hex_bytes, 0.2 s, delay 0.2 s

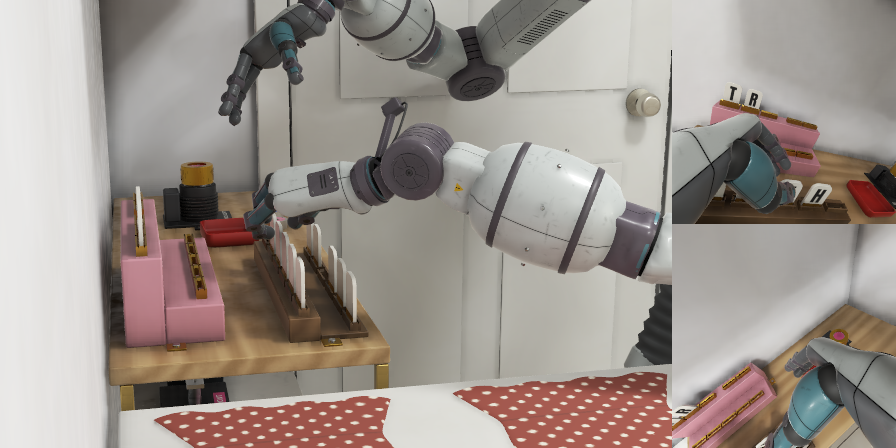R -119 221 1691, -10 65 -75, -77 43 47, 119, tips 21 -14 152, 30 130 154, 6 130 155. L -80 371 1470, -32 60 73, 93 7 35, 21, tips 21 -37 153, 30 -78 155, 6 -79 155. Base. Camera 482, 0 25 97, 100 1 0

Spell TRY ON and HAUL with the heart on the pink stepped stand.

8008008008008008000008008008008008008008008008007E8809834800800800E4580080080080080080080080E800800800800
